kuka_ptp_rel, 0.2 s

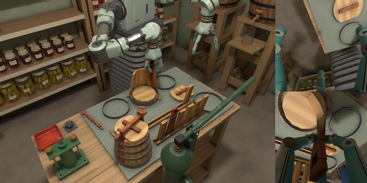R joints 76 52 -72 126 -134 121 133, 401 -226 187, 0 5 -100, 20 98 5, 10, tips 0 -17 146, 9 6 144, -9 6 144. L joints 98 13 -86 78 -124 119 -64, 544 27 276, 0 0 -100, 0 -100 0, 142, tips 0 82 147, 71 -41 147, -71 -41 147. Torso joints 406. Base. Camera 1027 -977 856, -54 53 -65, 72 69 -4

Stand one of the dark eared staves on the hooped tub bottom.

R: PTP_REL {A1 -0.96, A2 -0.13, A3 -0.70, A4 0.07, A5 -1.23, A6 -0.74, A7 0.26}
R: GRIP(0.0)
